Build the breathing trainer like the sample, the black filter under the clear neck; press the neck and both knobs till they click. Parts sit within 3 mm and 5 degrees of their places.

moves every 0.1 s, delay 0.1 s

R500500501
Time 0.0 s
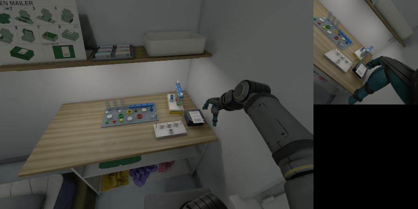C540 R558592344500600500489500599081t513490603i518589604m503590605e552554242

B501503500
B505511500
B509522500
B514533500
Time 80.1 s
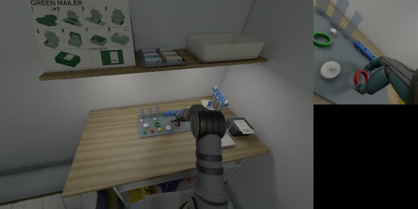C540 R538663401500600500498500600037t513514604i518563605m503563605e538568314

R512434495500507500500e481475471
R525438489500510500500e488476469
R540448483500512500500
R553463477500513500500
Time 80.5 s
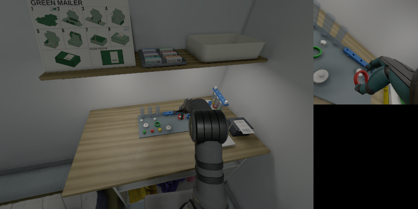C540 R542643402500600500506500600037t513514604i518563605m503563605e533561308

R561477473500514500500
R566486472500515500500
R568491471499515500500
R568494471499515500500
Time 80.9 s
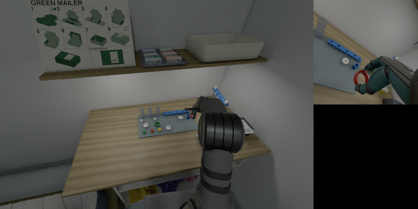C540 R561635391500600501521499598037t513514604i518563605m503563605e536555298

R568495470500514500500
R566503471500514500500
R563515473500514500500
R552531478500513499500
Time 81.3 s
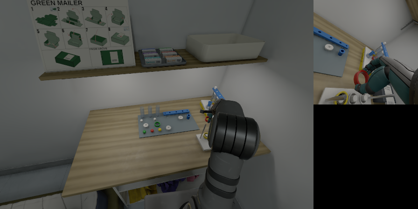C540 R585635381499600501538499592037t513514604i518563605m503563605e542553294

R537546485500511499500
R521551491500508499500
R510546496500505500500
R504535498
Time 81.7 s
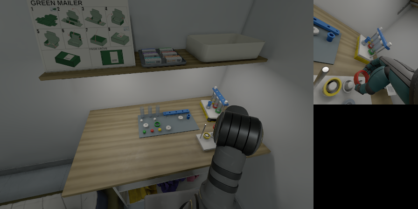C540 R595649377500600501548499588037t513514604i518563605m503563605e548557300

R501523500500501500500
R500515500
R499510501
R500506500
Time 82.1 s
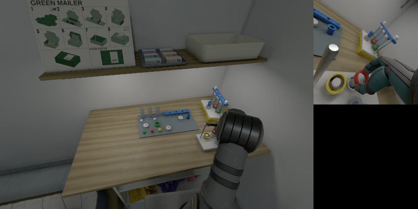C540 R595655377500600501549499587037t513514604i518563605m503563605e551559301

R500504501
R500502500
hold
hold
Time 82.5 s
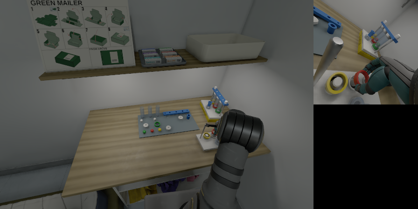C540 R595657377500600501549499587037t513514604i518563605m503563605e552560302

R500500500
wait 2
R500503500
R500505500
R500508500
R499509501
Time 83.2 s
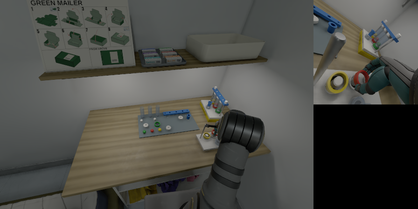C540 R595658376500600501549499587037t513514604i518563605m503563605e553560302

R500511501
R500512501
R500511500
R500508500
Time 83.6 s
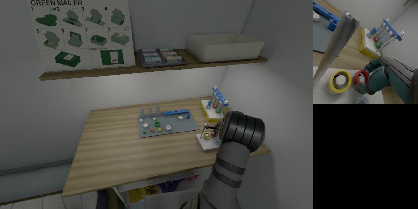C540 R595661377500600501549499587037t513514604i518563605m503563605e554561303

hold
hold
Rt500514498i500491499
hold
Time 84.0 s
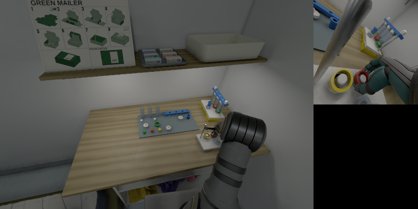C540 R595663377500600501549499587037t513514604i518563605m503563605e555562303

hold
Rt500507499i500496499m500497499
R500499500t501500500i499500500m500499500
Rt501499500i500501500m500501500
R500497501t501499500i500502500m500502500
